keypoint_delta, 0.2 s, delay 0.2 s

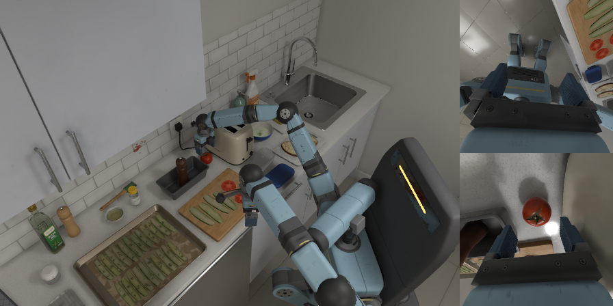R -136 1246 1349, 0 100 0, 67 0 74, 78. L 58 987 753, 0 100 0, -5 0 100, 94. Camera 1344, -1 69 72, 100 1 0

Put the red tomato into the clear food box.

R502551500499500500499500500 L500500501
